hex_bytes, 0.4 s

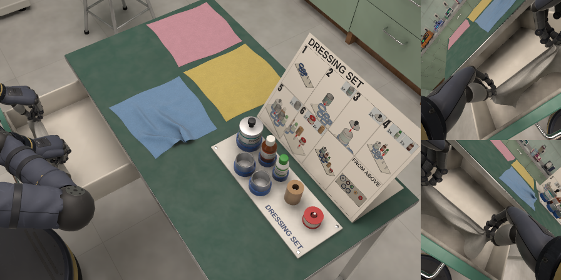R -453 1095 704, -1 100 0, 77 0 64, 0, tips 16 45 122, 26 54 125, 5 56 124, -10 43 56, -22 42 51. L -557 1095 861, 0 100 0, -90 0 -44, 0, tips 17 -46 125, 22 -59 125, 2 -46 125, -12 -48 121, -27 -50 110. Base. Camera 1895, 0 82 58, 100 0 0

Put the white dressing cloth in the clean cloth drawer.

7DF8EA8B98257FD802FF48008008008008008008008008008008008008008008007EC7148BC7D17EC801FFF800800800800800800800800800800800800800800800800800800
